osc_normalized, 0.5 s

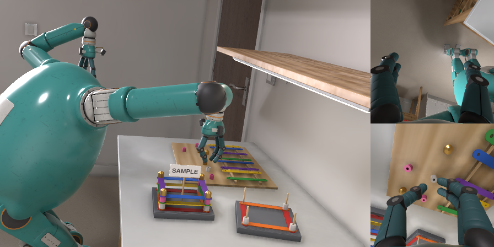R 471 -288 61, 0 0 -100, 100 -2 0, 19, tips 0 -19 145, 12 18 147, -12 18 146. L 264 390 236, 0 -1 -100, 0 -100 1, 126, tips 0 75 145, 12 -74 147, -12 -74 147. Base. Camera -433 -1338 537, 58 78 -25, 82 -57 11

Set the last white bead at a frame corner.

[0.001, 0.027, -0.019, -0.001, 0.006, 0.000, 0.69, 0.000, 0.000, 0.000, 0.000, 0.000, 0.000, 0.000, 0.000, 0.000, 0.000, 0.000, 0.000, 0.000, 0.000, 0.000, -1.00, 0.000, 0.000, 0.000, 0.000, 0.000, 0.000, 0.000, 0.000, 0.000, 0.000, 0.000, 0.000]
